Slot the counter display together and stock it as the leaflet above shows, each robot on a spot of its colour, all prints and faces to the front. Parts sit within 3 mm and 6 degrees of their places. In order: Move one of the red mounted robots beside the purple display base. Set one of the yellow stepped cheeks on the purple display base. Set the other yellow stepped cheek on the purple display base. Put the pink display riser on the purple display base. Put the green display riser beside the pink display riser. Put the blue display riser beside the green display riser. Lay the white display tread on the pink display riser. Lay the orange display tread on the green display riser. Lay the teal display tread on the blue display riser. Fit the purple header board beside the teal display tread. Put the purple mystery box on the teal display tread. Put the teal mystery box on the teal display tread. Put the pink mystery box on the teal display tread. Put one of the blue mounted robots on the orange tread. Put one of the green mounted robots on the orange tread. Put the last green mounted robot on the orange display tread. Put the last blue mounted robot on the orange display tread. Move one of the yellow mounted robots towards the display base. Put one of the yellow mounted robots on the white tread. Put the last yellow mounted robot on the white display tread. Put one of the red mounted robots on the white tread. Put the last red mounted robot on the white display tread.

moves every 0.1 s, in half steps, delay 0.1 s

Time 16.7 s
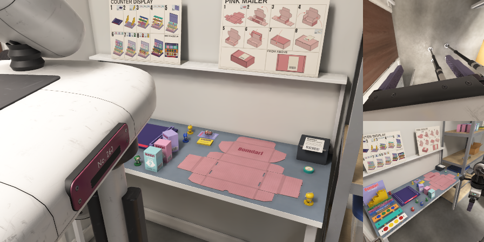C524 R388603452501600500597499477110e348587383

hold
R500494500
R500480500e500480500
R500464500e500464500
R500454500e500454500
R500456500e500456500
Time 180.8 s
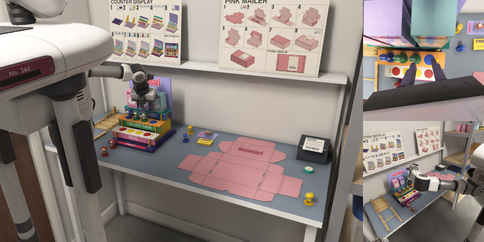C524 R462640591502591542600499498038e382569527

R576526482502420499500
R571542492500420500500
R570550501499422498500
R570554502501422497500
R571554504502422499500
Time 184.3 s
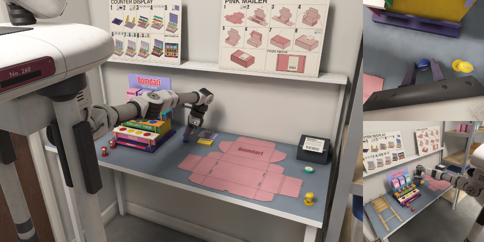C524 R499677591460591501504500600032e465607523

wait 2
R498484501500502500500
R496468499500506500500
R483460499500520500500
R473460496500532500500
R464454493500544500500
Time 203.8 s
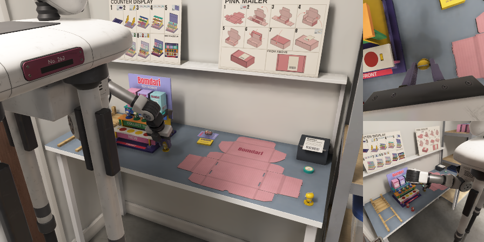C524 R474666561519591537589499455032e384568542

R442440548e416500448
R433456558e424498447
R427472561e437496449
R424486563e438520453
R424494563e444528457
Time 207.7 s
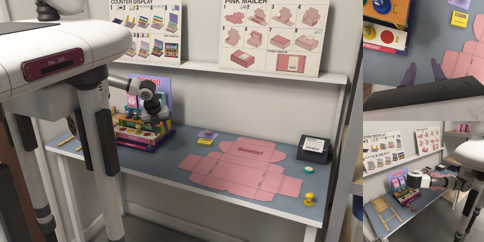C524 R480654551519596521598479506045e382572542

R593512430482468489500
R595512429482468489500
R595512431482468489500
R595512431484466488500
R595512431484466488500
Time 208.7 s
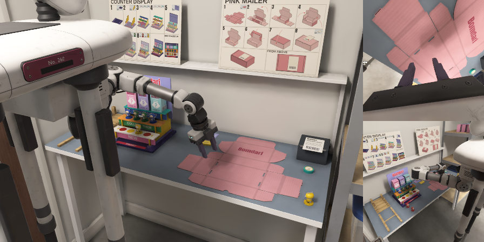C524 R530661515530595504570475566045e434591555

R596512433483468487500
R596510433483470487500
R597510435483470487500
R597510435484468488500
R597510435484468488500
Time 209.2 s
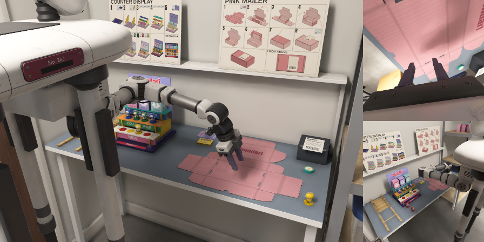C524 R553663499538592500548480585045e458601548

R597510435485468486500
R597508435485468486500
R597508435483468487500
R597508435483468487500
R597508437485470486500
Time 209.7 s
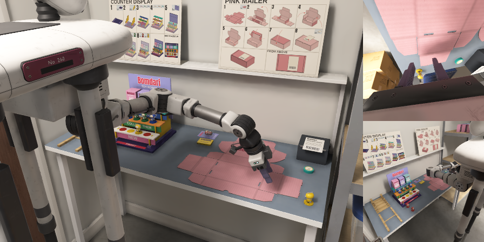C524 R578666481548588499519491598045e480611534

R590508441487472487500
R580506449488474489500
R563506461491480490500
R544506475494486494500
R524502490
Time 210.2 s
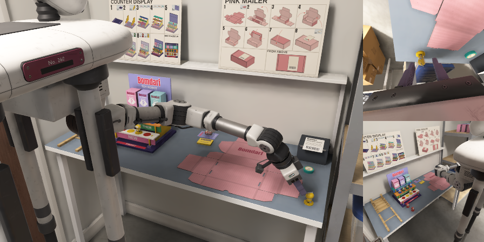C524 R599668467555584501496501600045e494615519

R508500498499498498500
hold
hold
hold
R501498504494488506500
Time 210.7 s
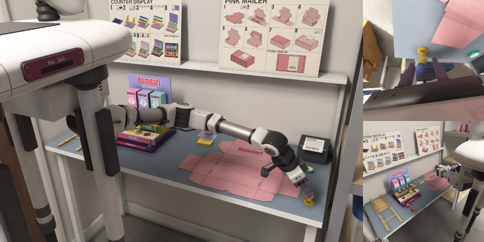C524 R601668466556583501494502600045e494616518

R500496506485474513500
R502496506475458521500
R502496508469446527500
R502496506464440531500
R500496506464438531500
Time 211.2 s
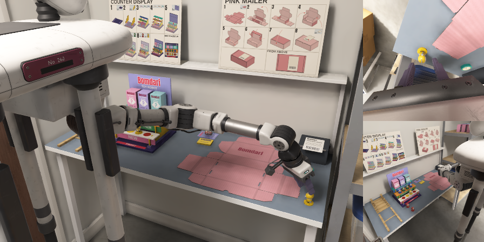C524 R601667468540592500460517590045e499615511

R502498508464438531500
R504500507464438531500
R504500507462438531500
R504500505462438531500
R504500505463438529500
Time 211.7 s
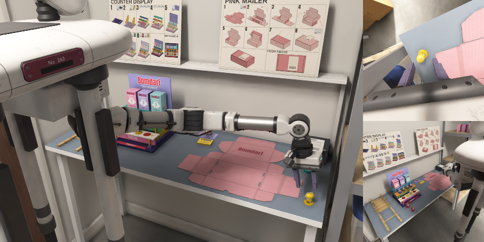C524 R602667469516597482414522545045e505613500

R505500503463438529500
R507500502464442526500
R507500502469450523500
R506502500478462516500
R504502499485476511500
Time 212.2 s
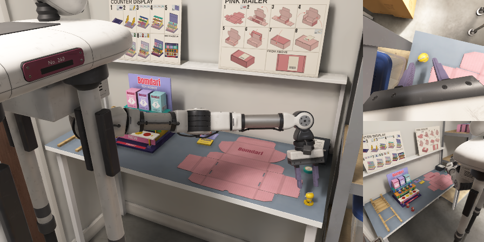C524 R604666470508589456401503489045e509611492

R502502499491488505500
hold
hold
hold
hold
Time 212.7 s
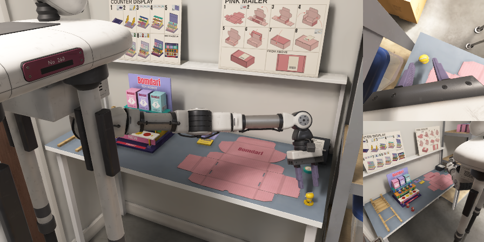C524 R604667470508588453401500484045e509611491

R502512493
R503524489501498502500
R503534484
R503534482
R501528485
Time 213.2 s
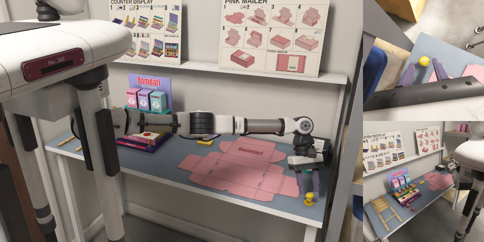C524 R605674466508588453402500483045e511612485

R501520489
R501512496
hold
hold
R500498500501500497485
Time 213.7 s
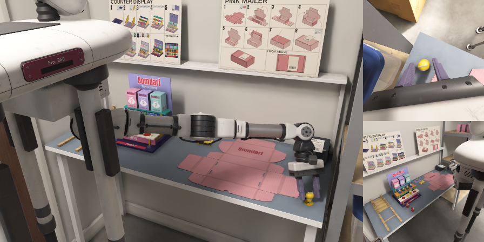C524 R605676465508588453402500483045e511612483

hold
R499502503500500500500
hold
hold
R500500500
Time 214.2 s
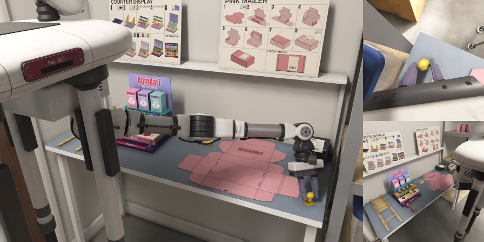C524 R605676465508588453402500483032e510613485

hold
hold
R498482501
R493466504500504500500
R472458517500516500500
R448456527498532501500
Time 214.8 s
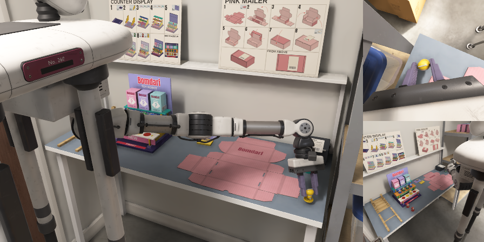C524 R601669467505588453400501491032e508614492

R423460540499544503500
R410462546499550503500
R403466550499554503500
R401470551498556501500
R400474554498556501500
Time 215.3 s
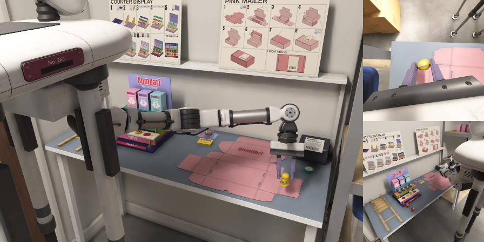C524 R580660479486588455405501532032e498617512

R400474554499556503500e452488566
R398476554501556502500e452464572
R398476556501556502500e448446574
R398478556499556503500e445436570
R398478556499556503500e441428565
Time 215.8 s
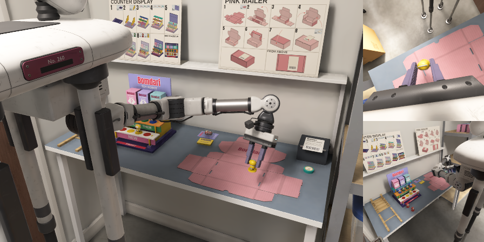C524 R550654495465589470436500577032e484608531

R399480558499554503500e443424556
R399478558498554501500e439414551
R399480558498556501500e438402541
R400482560499556503500e437396531
R402480559499554503500e436404523
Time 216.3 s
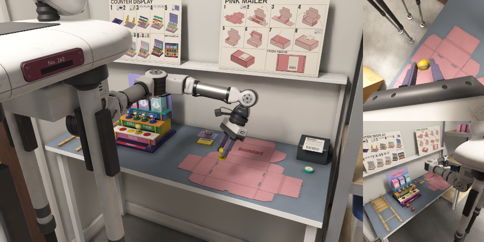C524 R526650508455589488476500597032e467585544

R402480559498554501500e428410519
R402482559498554501500e423430516
R404482561500554500500e412454520
R406484560500554500500e407468518
R408484561500554500500
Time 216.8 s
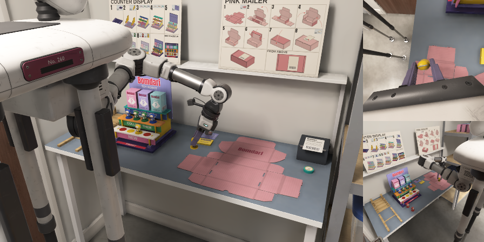C524 R498646526457589513530500596032e445569549

R410486561501554502500
R410486559501554502500e387488507
R412486560498554501500e376492500
R413488562498554501500e370484488
R415488561500554500500e367480474
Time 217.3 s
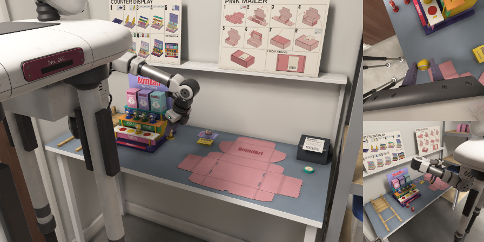C524 R474642542468589532572500570032e414564549

R417490561500554500500e362492465
R419492562500554500500e354526459
R419492562500554500500e351530443
R422494563500554500500e363522427
R426494564500554500500
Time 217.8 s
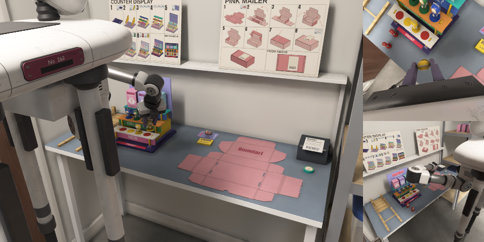C524 R454641559488590543596500527032e376567536

R429500565500554500500
R432502568500554500500
R434508570501554502500
R439514570503554501500e438536432
R446524574502554499500
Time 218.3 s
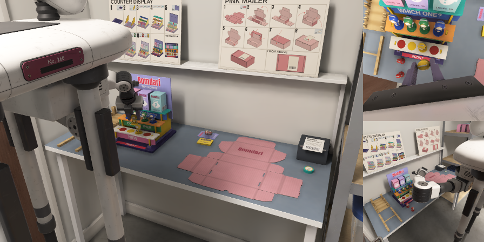C524 R438642576508589544599499483032e352572514

R455536576500552500500e474530473
R470552569500542500500e496526501
R484560556500528500500
R497554537500516500500
R502540520
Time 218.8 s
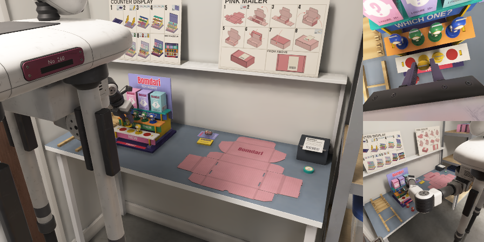C524 R431654592523589539588498453032e349581514

R505522509503502501500
hold
hold
hold
hold
R501506504
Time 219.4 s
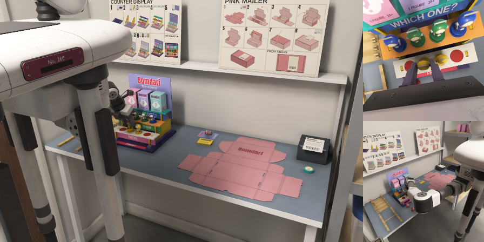C524 R432657593523589539588499452032e350583515

R504512505
R503516503
R503514501500498500506
hold
R500502500500500500500
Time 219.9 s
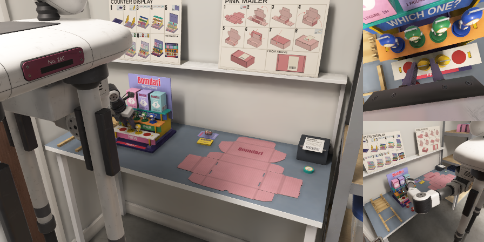C524 R433660594523589540588499453036e351585516

hold
hold
hold
R498486494
R494470487
R490464482
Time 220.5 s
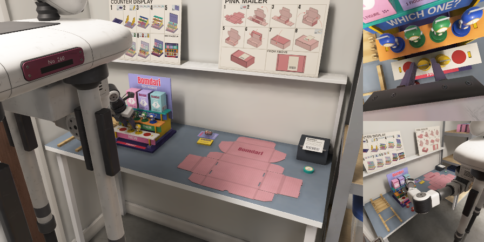C524 R432657593523589540588499452038e350583515

R485468480500500500507
R474486477
R458508474498502501500
R440530469496504501500
R428546467496506501500
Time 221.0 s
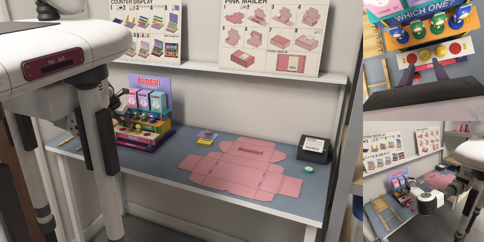C524 R423656586523589538587499451045e344580505

R431550470496504501500e471526444
R441548475496502501500
R456540483498502501500
R470528491
R486516496
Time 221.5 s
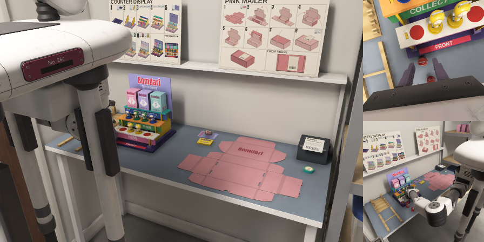C524 R409667581523590536586498449045e339586494

hold
hold
hold
hold
R503512503
R507524508
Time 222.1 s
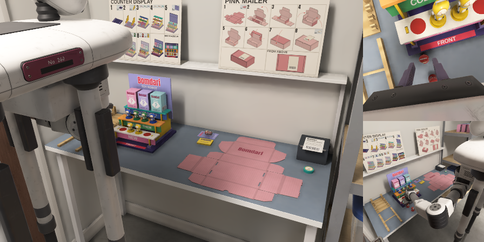C524 R408668581523590536586498449045e339587494

R508532512498498501500
R509534514
R508530512
R504522507
R501510504
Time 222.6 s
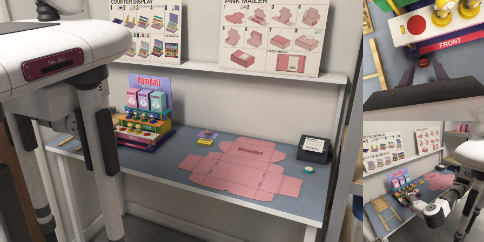C524 R410676584523591536586498450045e341592499

hold
hold
R500500500500500500485
hold
hold
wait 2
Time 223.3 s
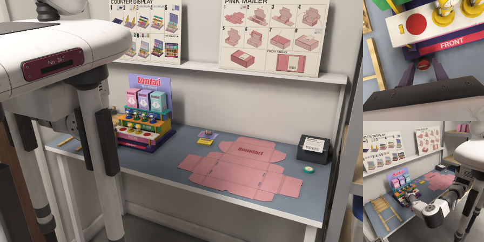C524 R410677584523591536586498450033e341592500

hold
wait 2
R500482500
R503460501
R505436509
R508424518501498502500e503462503
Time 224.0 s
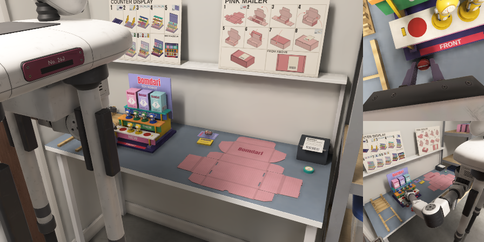C524 R411669585523591536586498450032e341587499

R516430529501494502500e509464516
R522444535e516472529
R532464546500496500500
R540482552500496500500
R536498545
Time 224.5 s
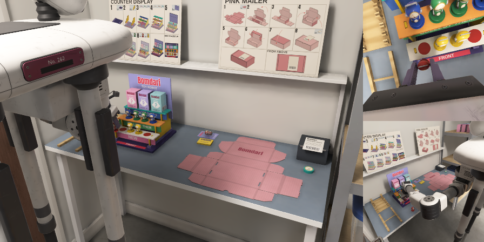C524 R418656595521591537588499453032e346581509

R525504532500498500500
R514504517
hold
hold
hold
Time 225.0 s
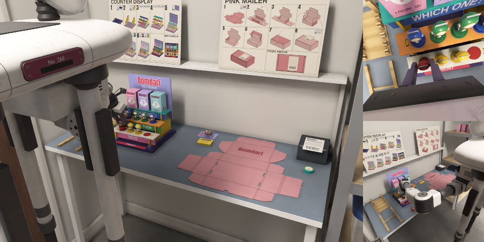C524 R422657599520591537589499454032e349582514

hold
R501506502
R502514506
R502516506
R501514502500502500506
hold
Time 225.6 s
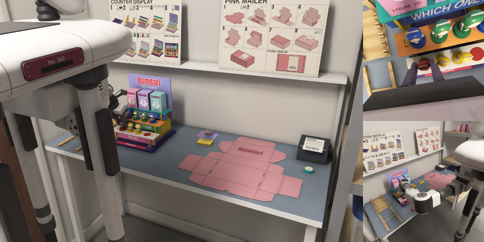C524 R422660600521591537588499453032e350584515

hold
R500500500
hold
hold
R496486493
R494470487
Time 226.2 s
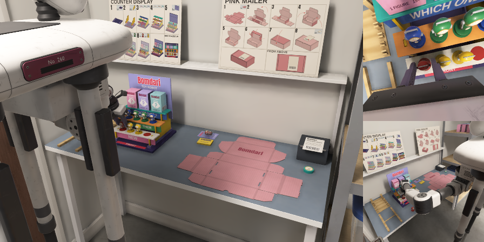C524 R422659599521591537588499453038e349583514

R490462482500498500500
R489466478
R483484466500492500500
R478504450500484500507
R468522433500478500500
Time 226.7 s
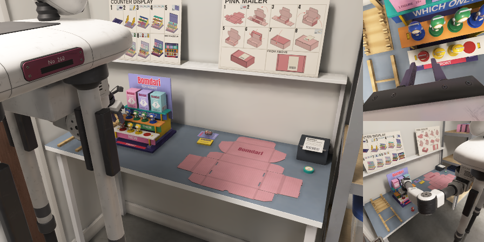C524 R418653591518591538591499459038e346578506

R461532418500474500500
R457536413500470500500e465512425
R460540414499470498500
R465540423499474498500
R468536435500478500500
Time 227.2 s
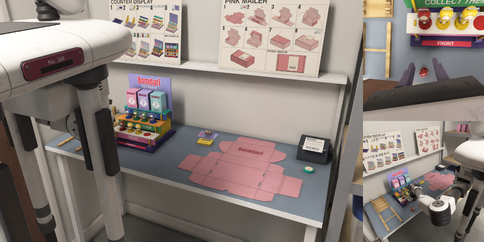C524 R406664568508591542599498485045e338581488

R476528453500484500500
R484522471500488500500
R491514486
hold
hold
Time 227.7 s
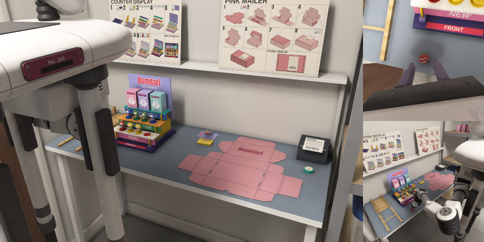C524 R403668562505591542600499492045e336585482

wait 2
R502512506
R501524510
R502534514
R501534516
R501528515
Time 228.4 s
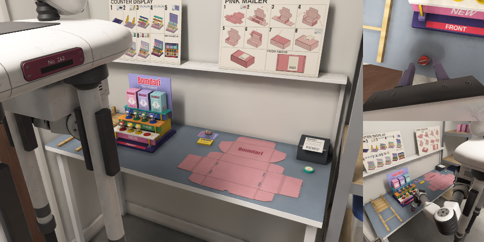C524 R403673565505591542600499492045e336589485

R501520510
hold
R500504500
R498500501
R500500500500500500485
hold
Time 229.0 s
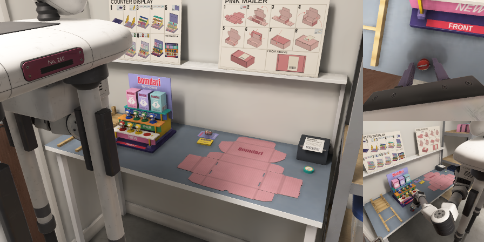C524 R404677566505591542600499492045e337591487

R500500500
hold
hold
hold
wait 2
R503484501
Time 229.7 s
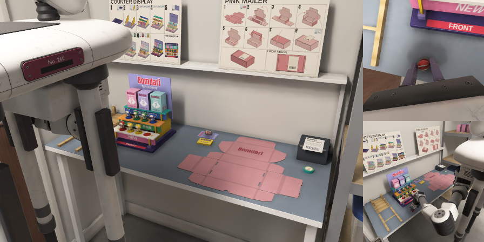C524 R404677566505591542600499492032e337591487

R509466501498502501500
R531452505498508501500e506470519
R557448507498512501500e509472535
R578446508499516498500e519474551
R592446510499520498500e527474565
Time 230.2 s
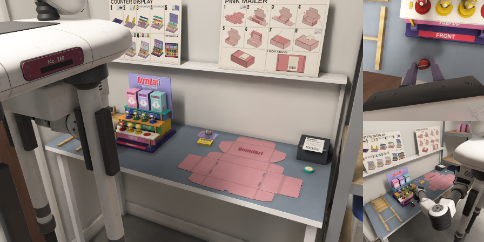C524 R414665568508591540599498484032e339584494

R600450510500524500500e532478574
R603458513500524500500
R604468521500524500500
R601478532502524499500
R588490543502522499500
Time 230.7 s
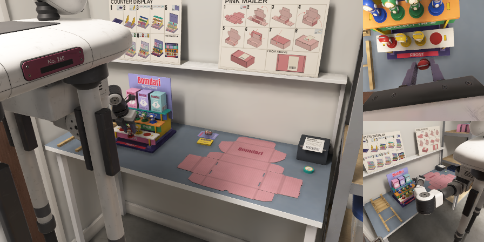C524 R441655572517591538593499463032e351580515

R573502550502518499500
R550512543502512499500
R529516531
R512510517500502500500
hold
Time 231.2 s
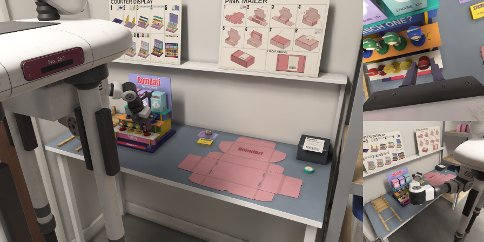C524 R453657582520591537589499454032e360582527

hold
hold
hold
R501506502
R501514504
R501516504
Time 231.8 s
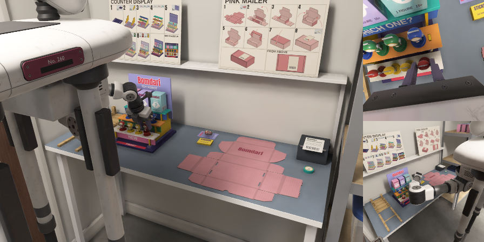C524 R453658582520591537589499454032e360583527

R501514504502500499506
hold
hold
hold
hold
